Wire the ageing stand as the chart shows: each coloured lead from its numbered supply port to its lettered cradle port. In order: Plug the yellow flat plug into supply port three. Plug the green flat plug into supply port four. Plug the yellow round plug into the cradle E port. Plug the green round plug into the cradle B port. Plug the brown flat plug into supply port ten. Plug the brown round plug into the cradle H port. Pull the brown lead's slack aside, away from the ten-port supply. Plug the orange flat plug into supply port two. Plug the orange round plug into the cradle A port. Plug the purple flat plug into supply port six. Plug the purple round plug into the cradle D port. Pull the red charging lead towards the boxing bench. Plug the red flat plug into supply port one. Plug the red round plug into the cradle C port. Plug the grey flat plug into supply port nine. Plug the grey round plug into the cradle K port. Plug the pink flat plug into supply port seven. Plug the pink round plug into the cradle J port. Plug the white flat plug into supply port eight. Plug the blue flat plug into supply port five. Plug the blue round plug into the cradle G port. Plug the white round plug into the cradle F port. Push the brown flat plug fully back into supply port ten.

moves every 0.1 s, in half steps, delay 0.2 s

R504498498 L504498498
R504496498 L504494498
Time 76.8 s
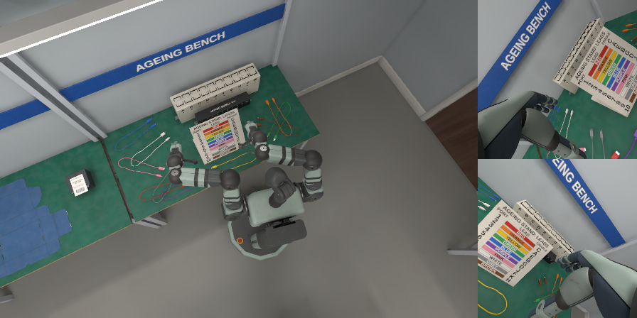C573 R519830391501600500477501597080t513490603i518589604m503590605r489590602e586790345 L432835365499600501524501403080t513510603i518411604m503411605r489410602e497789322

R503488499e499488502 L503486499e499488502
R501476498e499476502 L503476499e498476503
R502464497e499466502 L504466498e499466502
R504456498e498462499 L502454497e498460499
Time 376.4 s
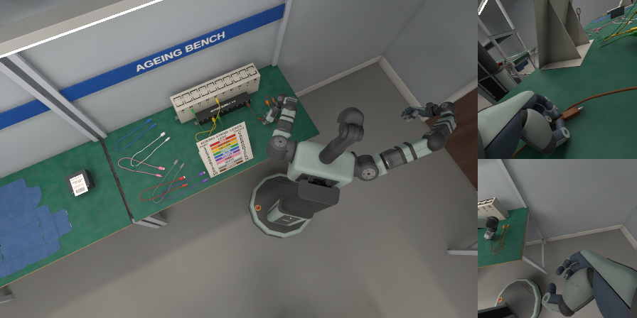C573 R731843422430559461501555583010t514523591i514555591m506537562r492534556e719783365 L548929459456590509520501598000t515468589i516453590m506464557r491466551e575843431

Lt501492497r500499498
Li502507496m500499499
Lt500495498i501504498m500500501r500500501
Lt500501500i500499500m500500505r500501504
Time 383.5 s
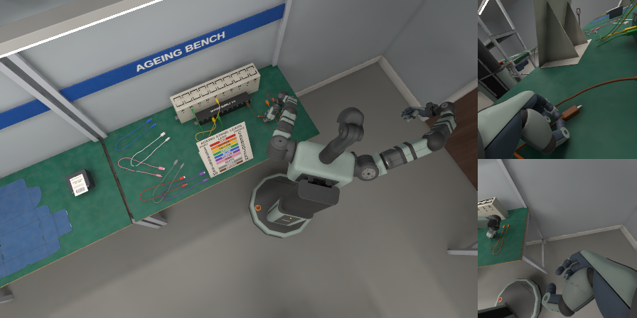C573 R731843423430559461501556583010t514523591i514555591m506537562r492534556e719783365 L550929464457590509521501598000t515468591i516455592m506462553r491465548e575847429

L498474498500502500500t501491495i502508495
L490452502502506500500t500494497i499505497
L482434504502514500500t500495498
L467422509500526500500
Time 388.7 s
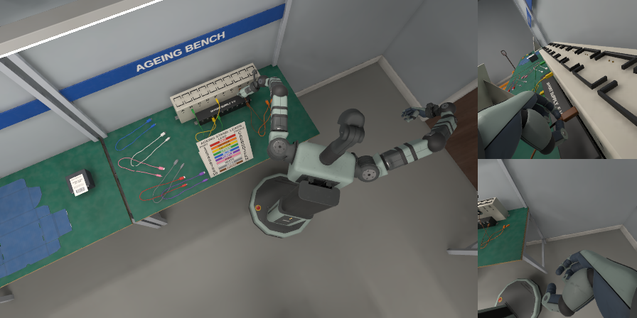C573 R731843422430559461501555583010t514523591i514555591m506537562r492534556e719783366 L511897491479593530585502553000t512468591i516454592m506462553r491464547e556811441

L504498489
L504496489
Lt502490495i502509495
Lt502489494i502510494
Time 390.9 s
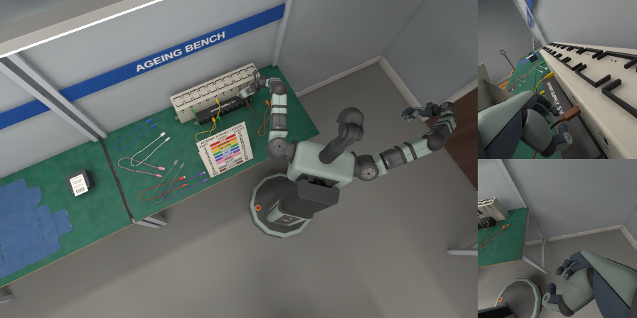C573 R731843422430559461501555583010t514523591i514555591m506537562r492534556e720783365 L512897490479593531585502552010t515477591i515444592m505463559r491466555e556808440

L499482496500504500500m500500502
L502452491500510500500i500501500
L509430484502526500500
L516422480502544500500
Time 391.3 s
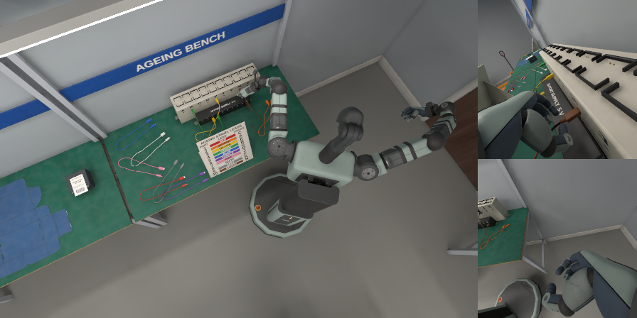C573 R731843423430559461501556583010t514523591i514555591m506537562r492534556e719783365 L512893490480593531587502549010t515477590i514444591m505463562r491466556e555802440

L520430479502556500500
L518450481502562500500
L519468483500564500500
L519478485500564500500
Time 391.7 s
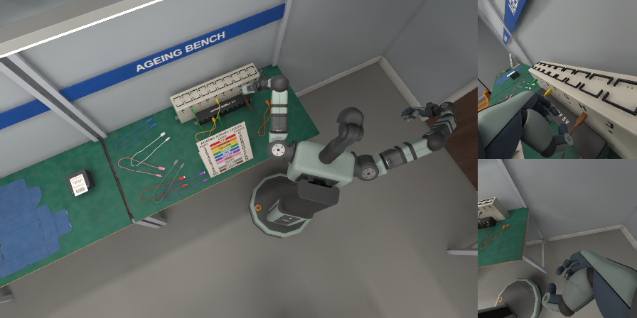C573 R731843422430559461501555583010t514523591i514555591m506537562r492534556e719783365 L517878486495592538599501511010t515477590i514445591m505463562r491466556e551780432

L520484487502564498500
L519490485502566498500
L519492483502566498500
L519494485502564498500
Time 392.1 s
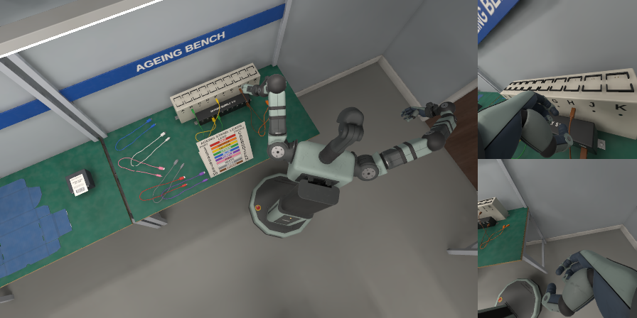C573 R731844423430559461501556583010t514523591i514555591m506537562r492534556e719783365 L522875484511592537595501468010t515477590i514445591m505463562r491466556e546772427

L519498485502564498500e437492473
L519502485502566498500
L520502487500566498500
L519504485500566498500
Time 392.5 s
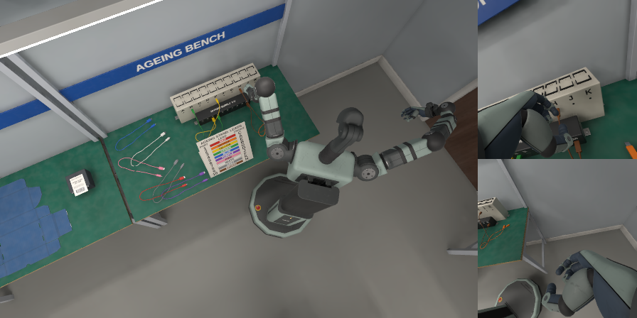C573 R731843423430559461501556583010t514523591i514555591m506537562r492534556e720783365 L528874480530592526563501422010t515477590i514445591m505463562r491466556e529767419

L521506483502566498500
L521508483502566498500
L521512483500568498500
L523512483500566498500
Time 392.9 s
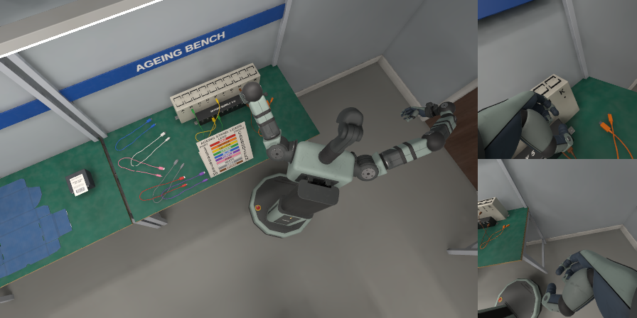C573 R731843423430559461501556583010t514523591i514555591m506537562r492534556e720783365 L533876477539591510524501403010t515477590i514445591m505463562r491466556e519770416

L522514481500566498500
L522516481500566498500
L522518479500564498500
L524520478500564498500
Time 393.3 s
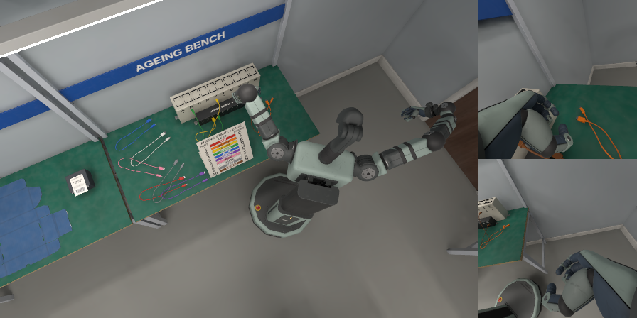C573 R731843423430559461501556583010t514523591i514555591m506537562r492534556e720783365 L538879473540591489473500404010t515477590i514445591m505463562r491466556e514777418

L523522476500564498500
L523522474500564498500
L522524472500564498500
L522528472498564498500
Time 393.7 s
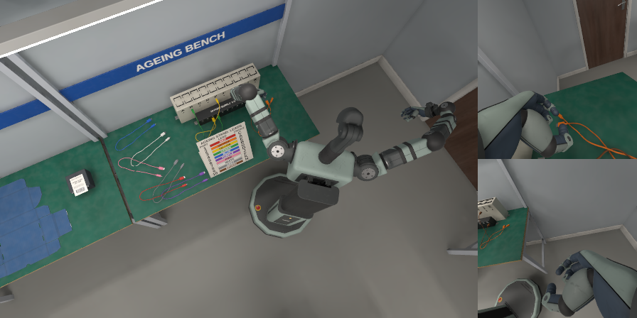C573 R731843423430560461501556583010t514523591i514555591m506537562r492534556e719783365 L544884467529591469426500433010t515477590i514445591m505463562r491466556e516789426

L522532470498566500500
L523534466500566500500
L522538462500564498500
L521542458498562498500
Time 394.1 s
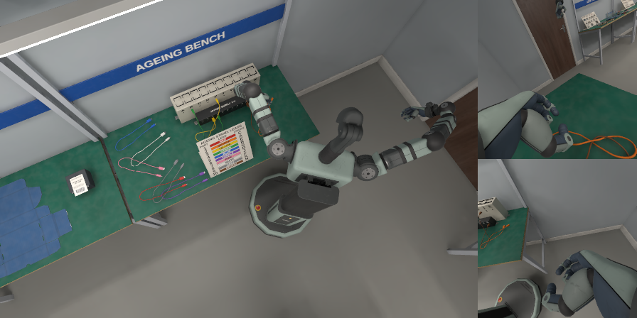C573 R731843423430560461501556583010t514523591i514555591m506537562r492534556e719783365 L548891460510590458403500477010t515477590i514445591m505463562r491466556e524799433

L519552449498562500500
L518564436500562500500
L513572429500552500500
L506574427500538500500
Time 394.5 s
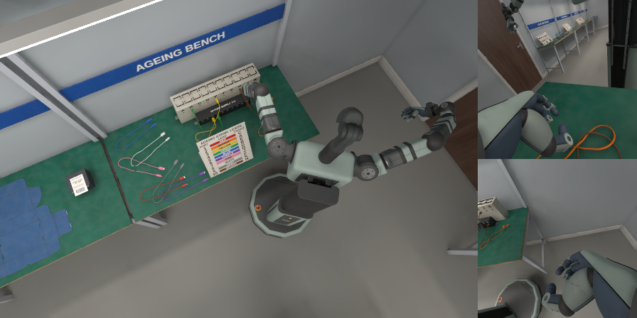C573 R731843423430560461501556583010t514523591i514555591m506537562r492534556e719783365 L552903449489590458403500526010t515477590i514445591m505463562r491466556e537809439

L498564435500524500500
L493548450500516500500
L491528469
L495510487500502500500
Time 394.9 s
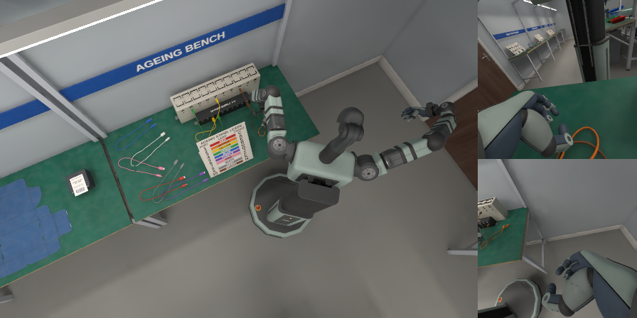C573 R731844423430559461501556583010t514523591i514555591m506537562r492534556e719783365 L553916437480590461411500545010t515477590i514445591m505463562r491466556e547816441

hold
hold
hold
hold
hold
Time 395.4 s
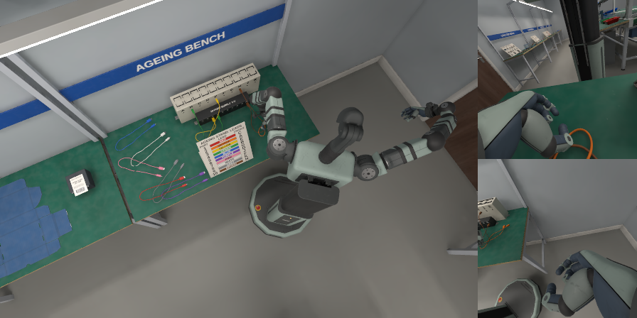C573 R731843423430559461501556583010t514523591i514555591m506537562r492534556e719783365 L552919435479590461412500547010t515477590i514445591m505463562r491466556e550819441

L498500498
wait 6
L494510493500504500500t500497500i500503500
L491524488500506500500t500498499i500502499
L491534486500504500500t500499500i500501500
L491538488500504500500t500501500i500501500
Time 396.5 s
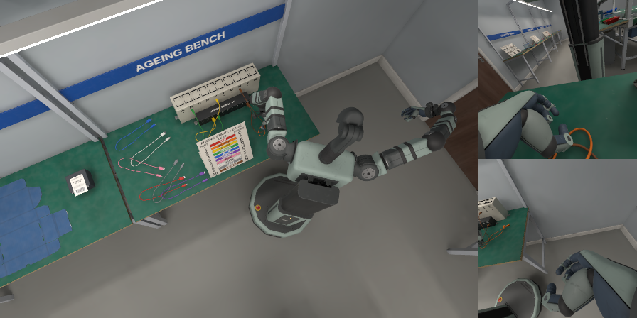C573 R731843423430559461501556583010t514523591i514555591m506537562r492534556e719783365 L552920434479590461412500548009t515476590i515445591m505463562r491466556e550820441

L492532492t500497499i501504499m500500499r500500499
L495524495t500500501i500501500m501500500r501500500
L497512497502500500500t500499500i500501500m501500500r501500500
Lt500496499i500503499m500500499r500500499
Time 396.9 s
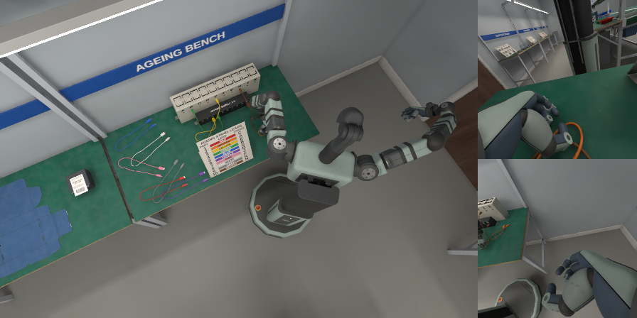C573 R731843423430559461501556583010t514523591i514555591m506537562r492534556e719783365 L550928432477589461414500551007t515475590i515447591m505463562r491466556e549827440

Lt500501500i500500501m499500500r499500500
Lt500498499i500502499m499500499r499500499
Lt500501501i500500501m500500501r500500501
Lt500497501i500504501
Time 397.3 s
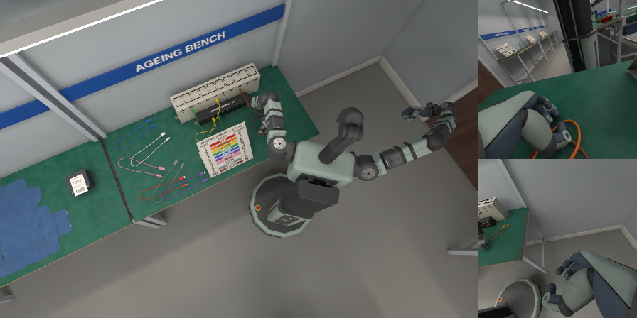C573 R731843423430559461501556583010t514523591i514555591m506537562r492534556e719783365 L550929432477590462414500551004t515473590i515449591m505463561r491466555e549828439

Lt500496501
Lt500496500i501505500
Lt500496500i501506499
Lt500497500
Lt500497500i501505499
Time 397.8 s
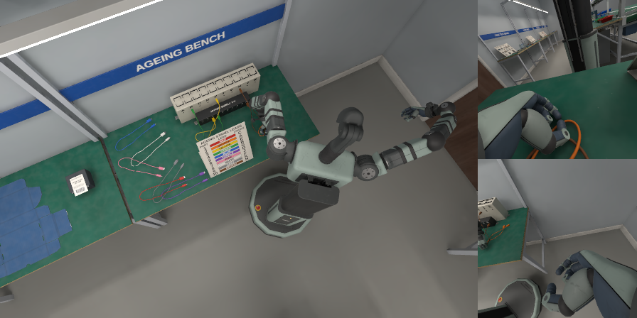C573 R731843423430559461501556583010t514523591i514555591m506537562r492534556e719783365 L550929432477590462414500551000t515469591i516455592m505463562r492466556e549828439

Lt500496500i501504499
Lt500496500i501504499
Lt500495500i500504499
Lt500494499
